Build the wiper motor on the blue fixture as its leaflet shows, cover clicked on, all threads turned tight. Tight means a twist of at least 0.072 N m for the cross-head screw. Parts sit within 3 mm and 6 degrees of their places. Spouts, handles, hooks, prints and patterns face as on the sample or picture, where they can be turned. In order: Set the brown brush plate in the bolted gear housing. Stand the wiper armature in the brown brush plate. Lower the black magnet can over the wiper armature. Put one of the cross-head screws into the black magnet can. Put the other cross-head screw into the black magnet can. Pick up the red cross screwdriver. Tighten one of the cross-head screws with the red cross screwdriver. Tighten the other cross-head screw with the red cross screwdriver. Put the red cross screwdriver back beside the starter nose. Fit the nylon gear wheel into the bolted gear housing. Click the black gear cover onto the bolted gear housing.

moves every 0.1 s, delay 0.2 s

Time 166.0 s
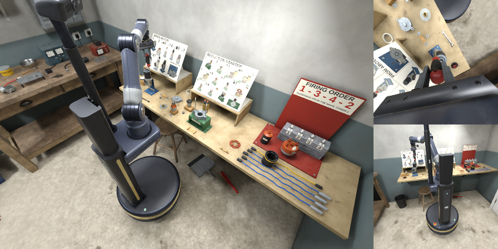C546 R425649568498600498427497431031e425588485

R501499498500446501500
R501499498500445500500
R500499498500445500500
R500499498500445500500
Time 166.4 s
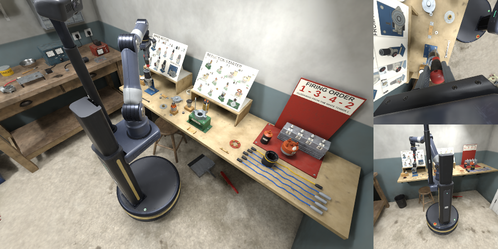C546 R425649568498600497501497400031e425588485

R501499499500446501500
R501499499500446501500
R501499498500446500500
R500498498500445500500
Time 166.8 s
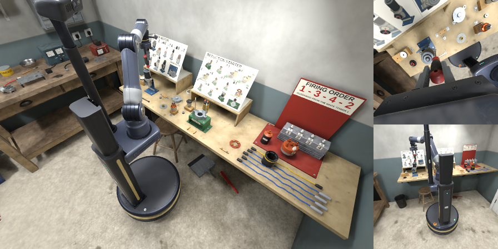C546 R425649568499600497575498434031e425589486

R500499499500446500500
R501499499500445500500
R501499498500445500500
R501499498500446501500
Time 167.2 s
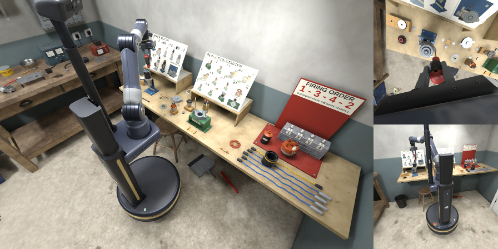C546 R425649568500600497599500511031e425588485

R501499499500446501500
R501499500501445500500
R500499499501444500500
R500499498500447500500
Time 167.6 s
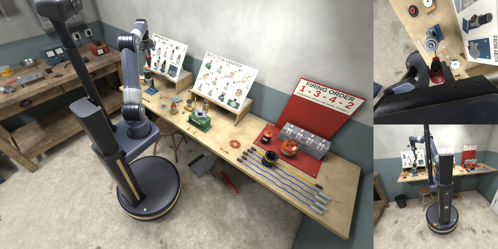C546 R425649568500600498559502581031e425588485

R501499499500453500500
R501499499500462500500
R500501498500478500500
R500503498500495500500
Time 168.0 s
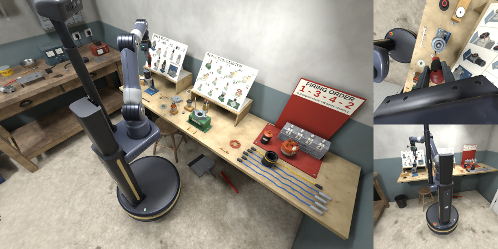C546 R425649568500600499488501599031e425588484

R500502499500516500500
R501502499500535500500
R501502499500547500500
R501502499500553500500
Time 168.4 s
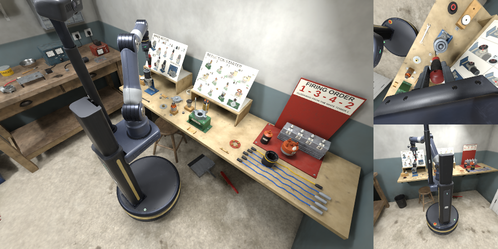C546 R425649568500600499492501600031e425588485

R501502499500555500500
R500502499500555500500
R500502499501555500500
R500502499501555500500
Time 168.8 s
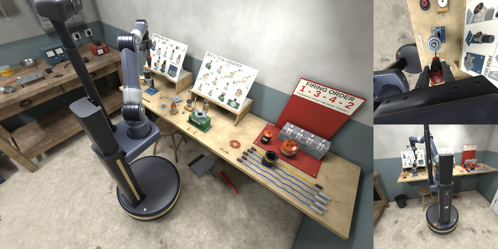C546 R425649568500600498565501576031e425588485

R501502499500555500500
R501502499500556500500
R501501499500556500500
R501501499500555500500
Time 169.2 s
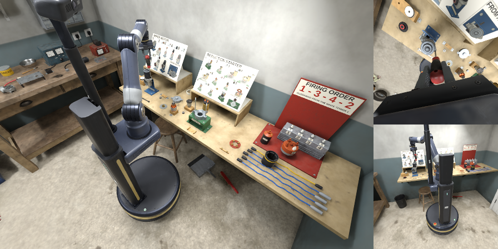C546 R425649568500600497600500504031e425588485

R501501499500555500500
R500501499500555499500
R500501499500556499500
R501501499501556499500
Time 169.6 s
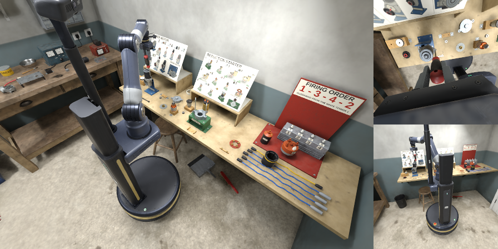C546 R425649568499600496578498437031e425589486

R501501499501556500500
R501501499500556500500
R501501499500556499500
R500501499500556499500
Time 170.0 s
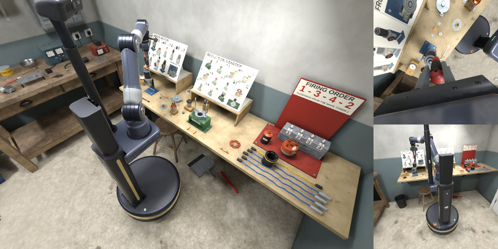C546 R425649568498600497496497400031e425588485

R501501499500554499500
R501501499500554500500
R501501499500549500500
R501501499500540499500
